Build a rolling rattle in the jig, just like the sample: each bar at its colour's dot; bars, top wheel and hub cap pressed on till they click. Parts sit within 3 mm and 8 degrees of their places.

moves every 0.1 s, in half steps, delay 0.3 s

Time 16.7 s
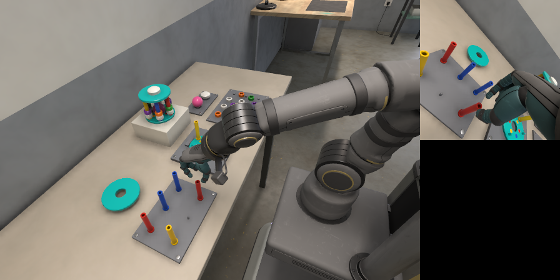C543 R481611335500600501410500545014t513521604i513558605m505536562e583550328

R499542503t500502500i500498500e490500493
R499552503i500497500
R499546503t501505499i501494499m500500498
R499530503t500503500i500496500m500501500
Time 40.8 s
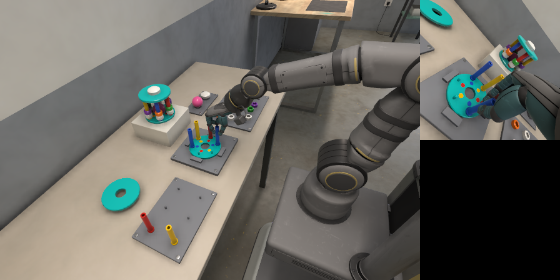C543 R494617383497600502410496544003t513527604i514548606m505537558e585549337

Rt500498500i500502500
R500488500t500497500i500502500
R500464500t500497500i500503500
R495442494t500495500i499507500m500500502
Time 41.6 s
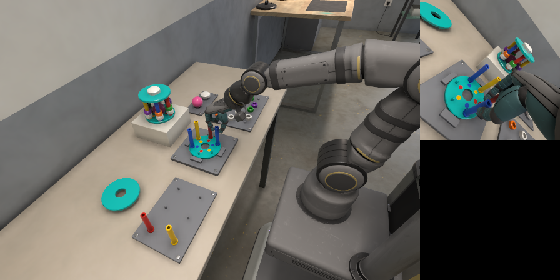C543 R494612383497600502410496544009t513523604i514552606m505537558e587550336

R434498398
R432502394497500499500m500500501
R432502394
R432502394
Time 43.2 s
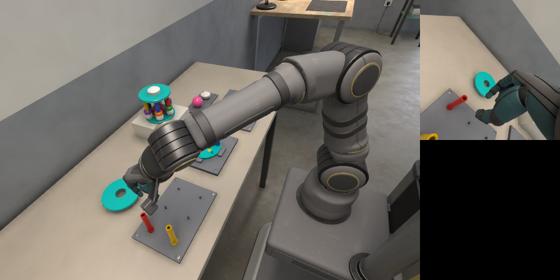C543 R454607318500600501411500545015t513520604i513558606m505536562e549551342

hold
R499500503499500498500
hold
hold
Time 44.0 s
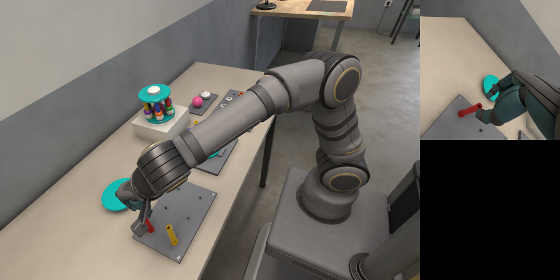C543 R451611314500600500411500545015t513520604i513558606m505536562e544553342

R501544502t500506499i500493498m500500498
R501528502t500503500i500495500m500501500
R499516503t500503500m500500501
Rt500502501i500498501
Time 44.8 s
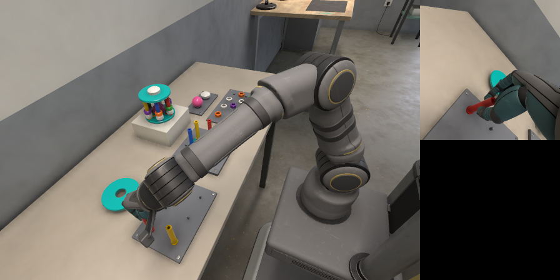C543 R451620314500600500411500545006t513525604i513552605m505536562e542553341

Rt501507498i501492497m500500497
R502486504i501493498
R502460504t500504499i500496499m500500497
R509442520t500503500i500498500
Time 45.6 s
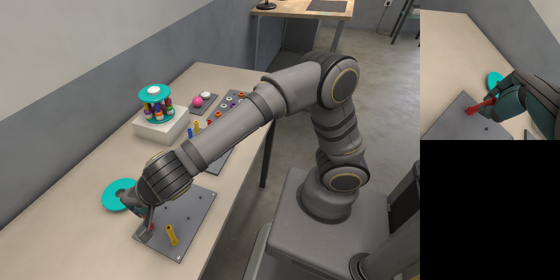C543 R451616315500600500411500545003t513528604i513549605m505537559e544553342

R557488621501500502500
R558490623
R558490623t500504499
R558490623t500503499i500497499m500500501
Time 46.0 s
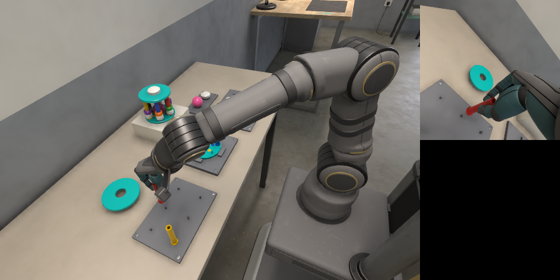C543 R459610330499600501410499544002t513528605i513549606m505537557e558548341

R558490623501500502500
R556494619t500502499m500500502
R554502614i500498499
R542516593m500500502
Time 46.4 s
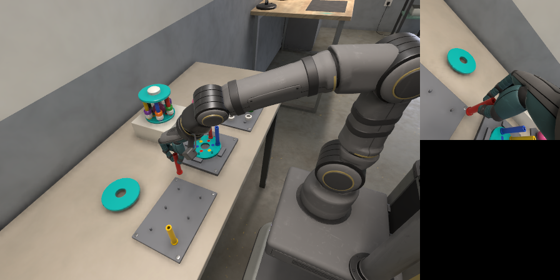C543 R468608351498600501410498544002t513528605i514548606m505537557e571547337

R527534560502500499500t501504499i501497499
R513538529t501508498i501493498m500500499
R505528511m500500497
Rt500505499i500495499
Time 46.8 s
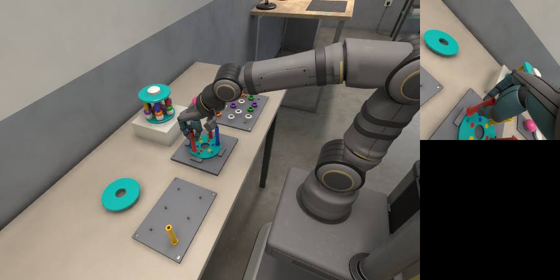C543 R477608370497600501410497544003t513527604i513549605m505537559e576548336

hold
Rt500504499
hold
R498500501
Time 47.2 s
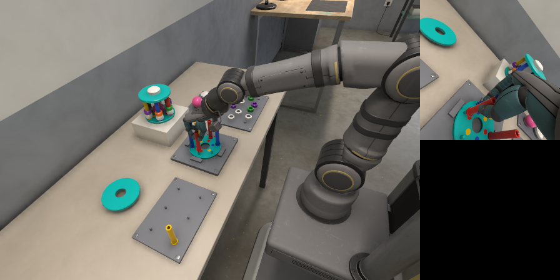C543 R479613374497600502410497544002t513528604i513548606m505537557e576548337

R495502498t501503500i501496499m500500501
R492504497i501497499
R492506497t500502500m500500502
R496506500i500498499
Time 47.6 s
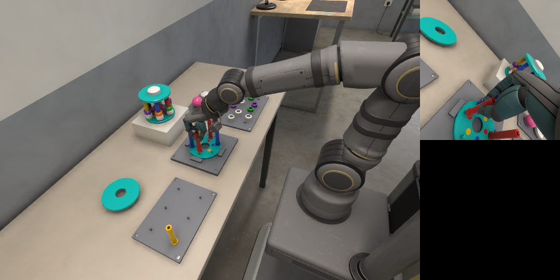C543 R479613374497600502410497544002t513528604i513548606m505537557e576548337

R498508501t500502499m500500502
R501510502
R501512502
R501514502i500499500m500500501
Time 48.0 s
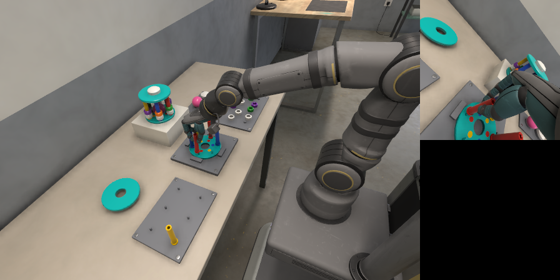C543 R478614373497600502410497544003t513527605i514548606m505537559e575548337

R501514502t500503499i500498499
Rt501505499i501496499m500500501
Rm500500501
Rt501507499i501495499m500500501
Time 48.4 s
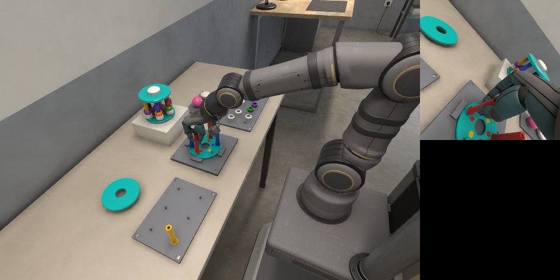C543 R478615373497600502410496544003t513527605i513548606m505537558e574547337

Rt500508498m500500499
Rt500506499i500497499
R499508503t500504499i500498499
R499502503t500503499i500499500m500499502
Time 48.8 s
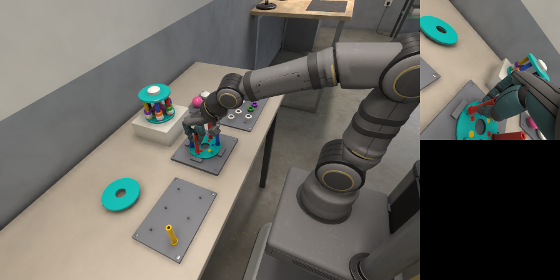C543 R478615373497600502410496544002t514528605i514547605m505537557e574547337

R499498503
Rt500503499i499500500m500499503
Ri500500499m500500503
hold
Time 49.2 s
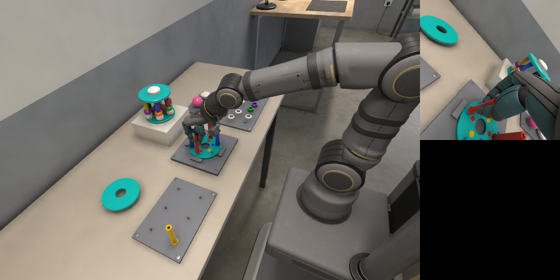C543 R478616373497600502410497544002t514527605i514547605m506537556e574548337

Ri500499500
Rt499504499i500498500m500500502
Rt500508498i501493498m500500501
R501498502498500496500t500507498i501494498m500500499
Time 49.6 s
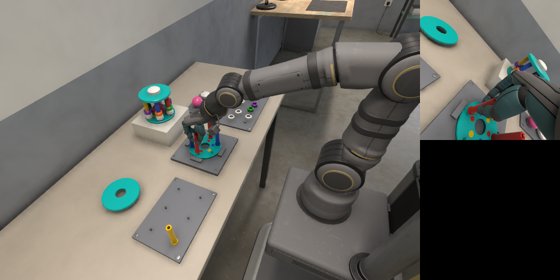C543 R478615373497600502410497544002t514528605i513548605m506537558e574548337

R503498501498500495500t500505499i501496499m500500498
Rt499504499i500497499m500500499
R503502501t499503499i500498499
R500506500499500498500m500500501
R498510501i500498500m500499502
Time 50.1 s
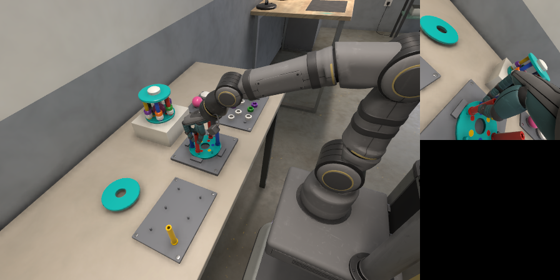C543 R478615373498600501410498544001t514528604i514547605m506537557e574547337

R498510501t500502500
R499508503m500500502
R501506502
Rm500500502
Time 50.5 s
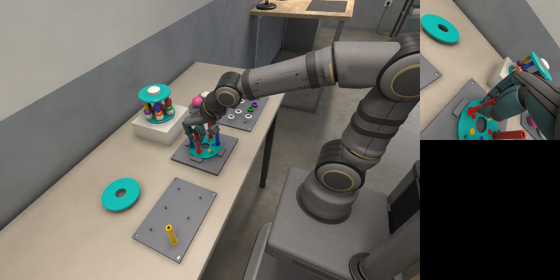C543 R478616373500600501410500544001t513529604i513548606m506537558e574547338

Rt501502499i500498499
hold
hold
hold
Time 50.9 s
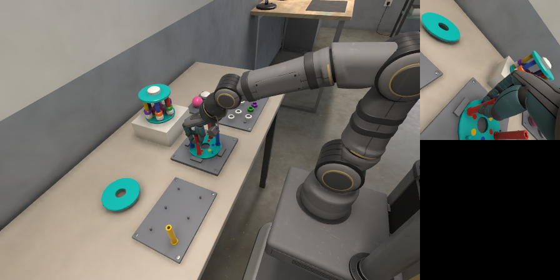C543 R478617373500600501410500544002t512528605i513548606m506537559e573547338

R499504503t500501500
R499506503i500499500
R501506502
Rt500499500i500501500
Ri500501500
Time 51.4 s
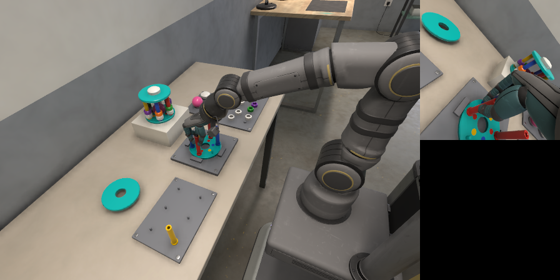C543 R478617373500600501410500544001t513528604i513548606m506536560e573547338

Rt500498500i500502500
Rt500497500i499503500
R498504501t500494500i499507500
Rt500495500i499507500m500500502
Rt500497500m499500503
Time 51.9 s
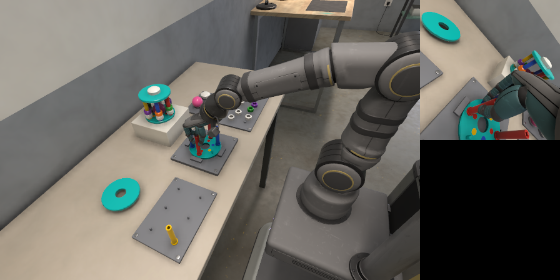C543 R478617373500600501410499544003t513527605i513549606m506536560e573547338

hold
Ri500501499m499501504
hold
Rm500501504
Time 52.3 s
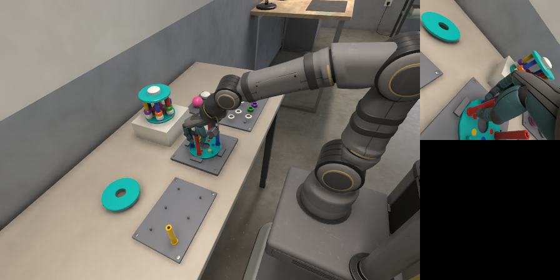C543 R478617373500600501410499544011t513522605i512556606m506536560e573547338

hold
R501502502m500500503
R501478502
R499452498t500499500i500501500
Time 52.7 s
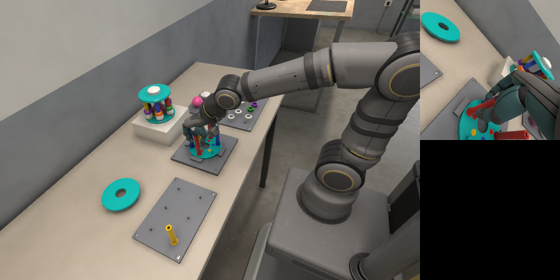C543 R478617373500600501410499544012t513522605i513557605m505537562e573547338

R495432478m500499500
R491430451m500500498
R484452417t500499500
R478476389
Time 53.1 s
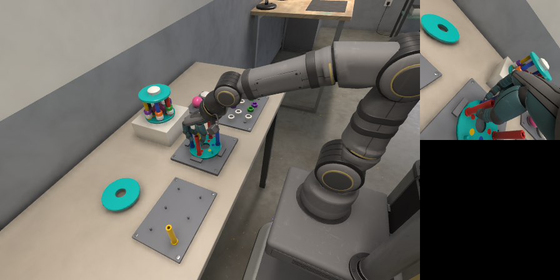C543 R478614373500600501410500544013t513522605i513557605m505537565e574548338

R475494373
R475500367
R474504365
R474504365
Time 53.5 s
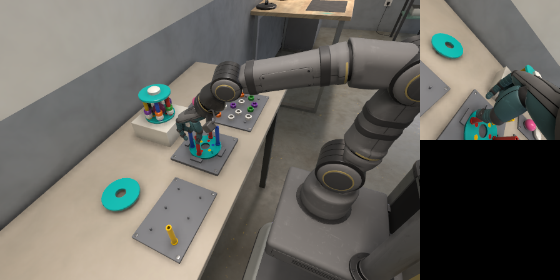C543 R476605361500600501410500544014t513521605i513558605m505537563e577548335

R474502365
R477502366
R475504367
R476508375
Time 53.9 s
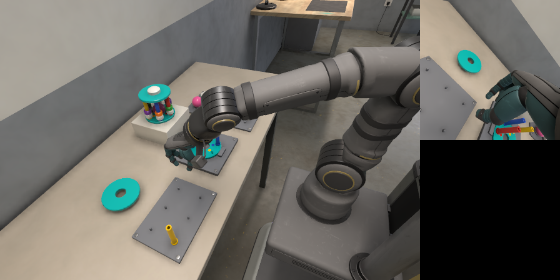C543 R472605338500600501410500545014t513521605i513558605m505537563e574548334

R480522403
R489534437
R495530469
hold
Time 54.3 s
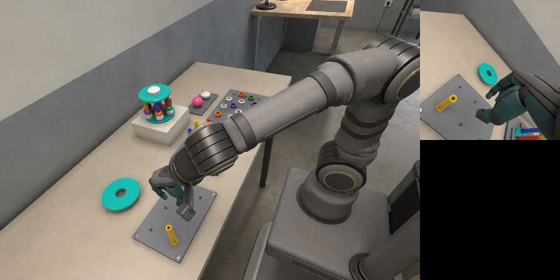C543 R468606314500600501410500544014t513521605i513558605m505537563e563548337

R499506498
hold
hold
hold
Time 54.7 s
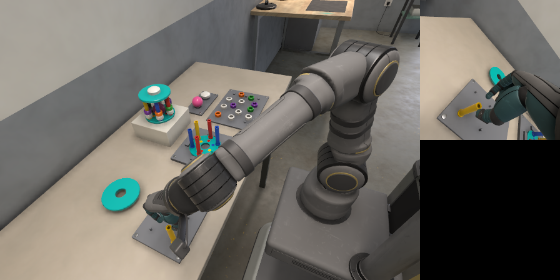C543 R467611306500600501410500544014t513521605i513558605m505537563e556549340

hold
hold
R500498504
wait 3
R501522502
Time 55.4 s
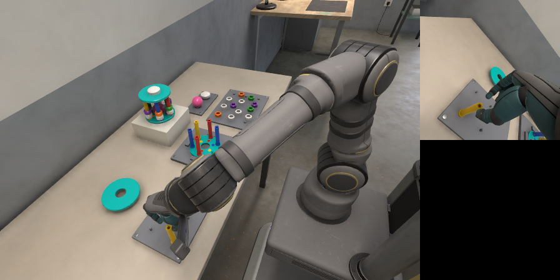C543 R467611306500600501410500544014t513521605i513558605m505537563e556549340

R501542502t500502500i500498500
R500552500t500504499m500500499
R499544503t501507499i501495499m500500497
R499530503t500504500i500497500m500499500
R499516503t500503500i500497500m500500501
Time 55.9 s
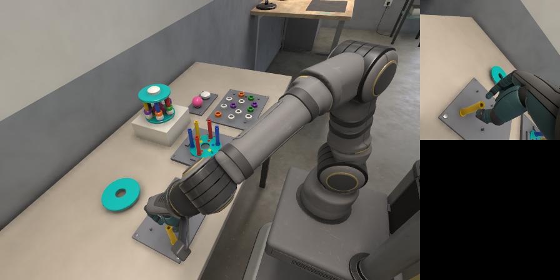C543 R467614306500600501410500544014t513521605i513557605m505537563e555549340

Rt500502501
Rt500503500i500497500
Ri500497500
Ri500497501
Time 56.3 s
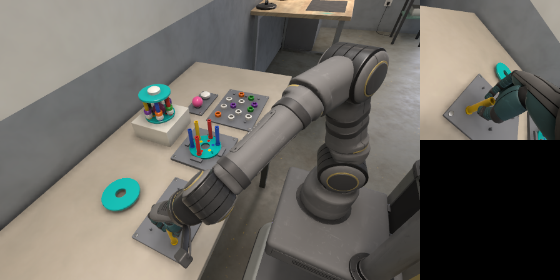C543 R467620306500600501410500544006t513526604i513554605m505536562e553550340

Rt500503499i500499499
Rt500507498i501495498m500500497
R501486502
R501464502t500507498i501494498
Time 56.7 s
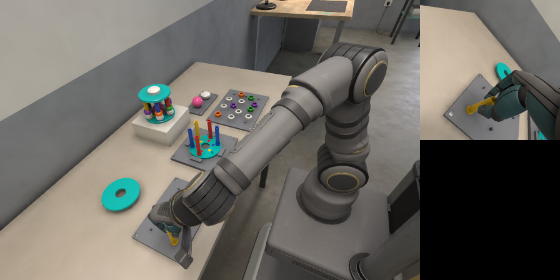C543 R467621306500600501410500544004t513528604i513551605m505537562e553550340

R506446517t500504499i500497499m500500497
R513442544t500502500i500498500
R526452576m500500497
R535470601
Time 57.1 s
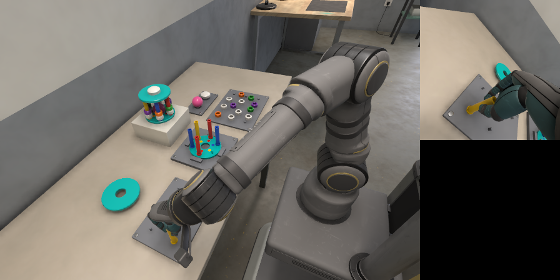C543 R467619306500600501410500544002t513530604i513551605m505537560e553549340

R539482614501500502500t501504499i501496499m500500499
R539490621t501505499
R540490622t501506498i501495498
R540492622501500502500t501506498i500494498m500500499
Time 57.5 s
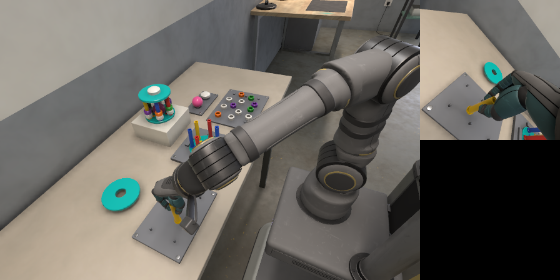C543 R470610316500600500410500544002t513529604i513551605m505537557e566548336

R540492622t501507498m500500498
R541492620501500502500i501493498
R541492620m500500498
R542494622
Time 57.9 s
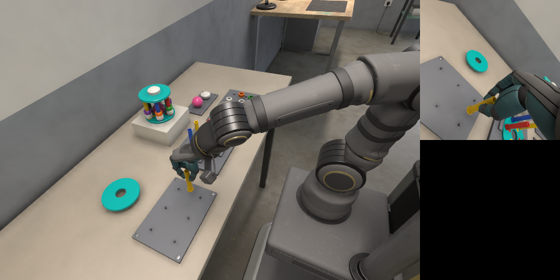C543 R477609337499600501410498544001t513530604i514550605m505537556e579549332

R540498618
R536504609503500501500
R528518586
R518536555
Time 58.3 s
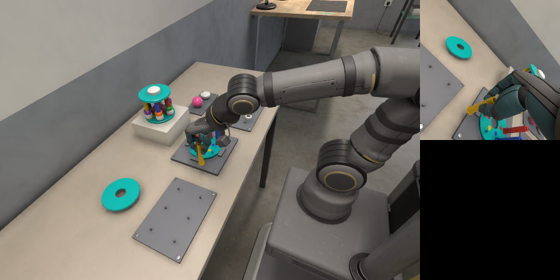C543 R484607358497600500410498544001t513530604i514550605m505537554e585550333

R508538527500502500500
R502526510
Rt501505499i500496499
Rt501503499i500497499m500500501
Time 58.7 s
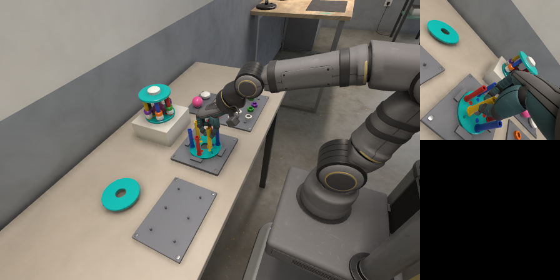C543 R489610373497600501410497544001t513530604i514550605m505537554e586550335

Rm500500502
hold
Rm500500502
hold
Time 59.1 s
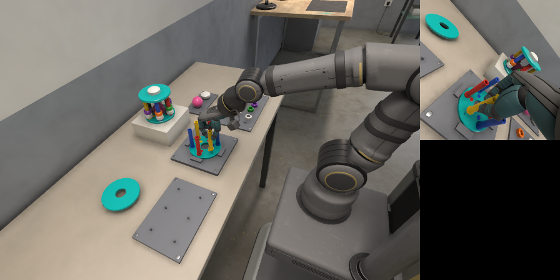C543 R489613374497600501411497544001t513530604i513550605m505537554e585549335

hold
R498500501
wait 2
R502502499
R504506498499500498500
R504508500
R503508501
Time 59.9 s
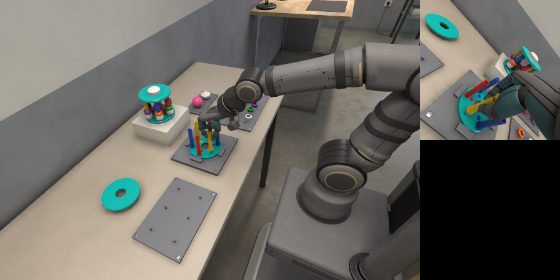C543 R489613374497600501411497545002t513530604i513551605m505537556e585549335

R501508502
R498510501
R498512501
R499514503
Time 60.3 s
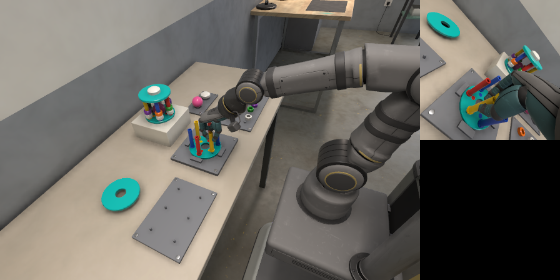C543 R490614374498600501411497545002t513530604i513551605m505537556e586549335

R501510502
R501506502
hold
hold
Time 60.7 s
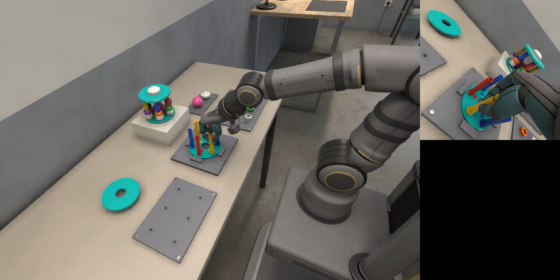C543 R490616374498600501410498545002t513530604i513551605m505537556e585549335

R498502501t500502500i500498500
Rt500499500i500499500
Ri500501500
R499498503t500498500i500502500
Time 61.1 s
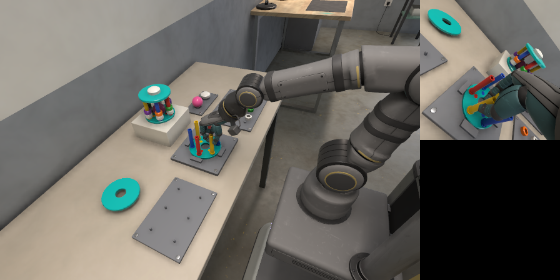C543 R490617374498600501411497545002t513530604i513551605m505537556e585549335

R499484503t500498500i500503500
R499464503t500497500i500503500
R500446500t500495500i500503500m500500502
R496440502t500503500i500498500m500499506
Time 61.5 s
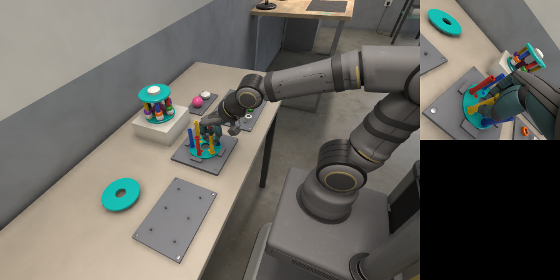C543 R490617374498600501411498545004t513528604i513552605m505537557e585549335

R477456513499500498500i500496500
R456476524m500500504
R440492532498500496500t500501500
R436498533t500504499i500496499m500500499
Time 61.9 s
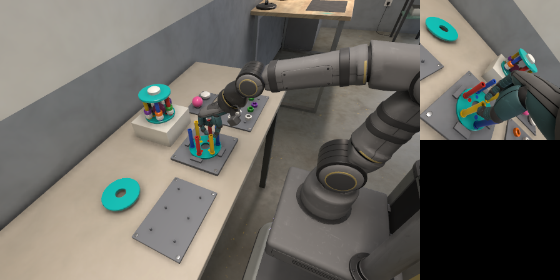C543 R489608374497600501411497545006t513526605i513554605m505536560e587550335

R434498534499500498500t499501500i500499500m499500500
R438500533t500502499i500498499m500500499
R456500524t500502499i500498499m500500498
R478500514500500500500t499500500i500501500m500500501
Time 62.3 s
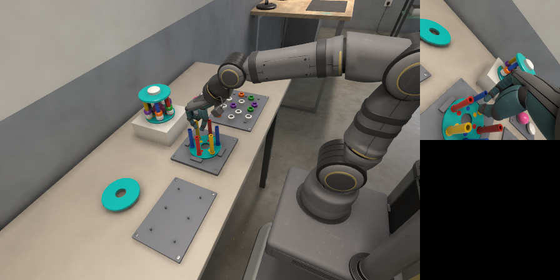C543 R480607379500600500410500544000t513530604i513549605m505536562e577548339

Rt500502500i500499500m500500499
Rt500499501i500502501m500500501
Rt500503501i500498501
R500500500m500500501
